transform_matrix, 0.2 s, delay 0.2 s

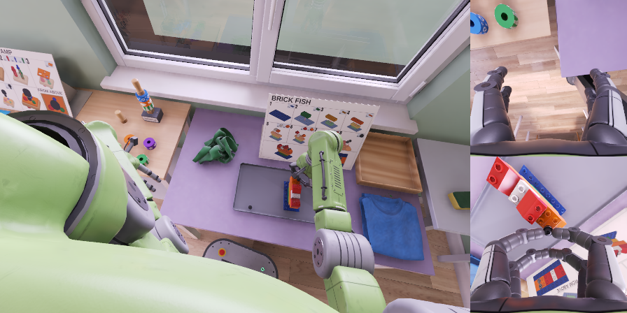R 489 -111 101, 0 -1 -100, 52 85 0, 10, tips 18 -13 131, 18 13 131, -18 6 130, -18 -6 131. L 234 445 196, 0 0 -100, 0 -100 0, 126, tips 18 74 147, 18 -74 147, -18 -74 147, -18 74 147. Base. Camera 92 24 893, 43 16 -89, 35 -94 0
right matrix: -0.851 0.524 0.001 0.489 0.524 0.851 -0.006 -0.111 -0.004 -0.005 -1.000 0.101; gripper: 0.010; thumb: 0.018 -0.013 0.131; index: 0.018 0.013 0.131; middle: -0.018 0.006 0.130; ring: -0.018 -0.006 0.131
left matrix: 1.000 0.000 -0.002 0.234 0.000 -1.000 -0.001 0.445 -0.002 0.001 -1.000 0.196; gripper: 0.126; thumb: 0.018 0.074 0.147; index: 0.018 -0.074 0.147; middle: -0.018 -0.074 0.147; ring: -0.018 0.074 0.147
base: 0.000 0.000 0.000

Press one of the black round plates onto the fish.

right matrix: -0.851 0.526 -0.001 0.489 0.526 0.851 -0.002 -0.111 -0.001 -0.002 -1.000 0.096; gripper: 0.000; thumb: 0.018 -0.007 0.127; index: 0.018 0.003 0.126; middle: -0.018 -0.003 0.125; ring: -0.018 0.003 0.125
left matrix: 1.000 0.000 -0.001 0.234 0.000 -1.000 0.000 0.445 -0.001 0.000 -1.000 0.196
